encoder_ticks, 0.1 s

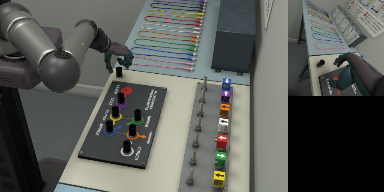R joints 43 87 72 142 -141 58 70, 336 194 87, 4 3 -100, 70 71 5, 48, tips 15 15 124, 24 78 125, 6 79 126, -10 40 66, -22 39 59. Torso joints 786. Base. Camera 679 -925 915, -16 75 -64, 98 22 0
2537,3038,2868,3663,446,2708,2845,48,15,15,124,24,78,125,6,79,126,-10,40,66,-22,39,59,786,0,0,2048

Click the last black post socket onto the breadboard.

2405,3088,2868,3632,418,2797,2914,49,15,14,125,24,78,125,6,79,126,-10,40,66,-22,39,59,786,0,0,2048
